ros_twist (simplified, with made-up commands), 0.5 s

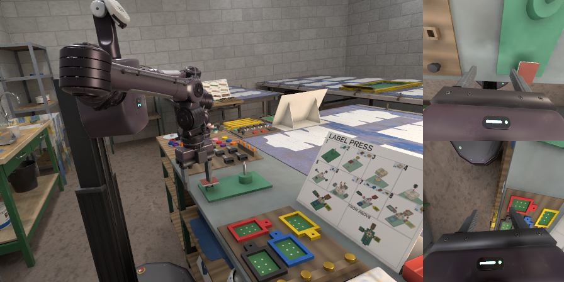R 353 -289 211, 0 0 -100, 82 58 0, 70. L 361 139 115, 1 0 -100, 30 -95 0, 76. Base. Camera 428 -1051 575, -3 96 -29, 100 0 -9

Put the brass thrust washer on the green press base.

right_twist: {linear: {x: 0.000, y: 0.000, z: 0.000}, angular: {x: 0.00, y: 0.00, z: 0.00}}
right_gripper: {position: 0.070}
left_twist: {linear: {x: -0.020, y: 0.262, z: -0.045}, angular: {x: 0.00, y: 0.00, z: 0.00}}
left_gripper: {position: 0.076}
cmd_vel: {linear: {x: 0.000, y: 0.000}, angular: {z: 0.000}}
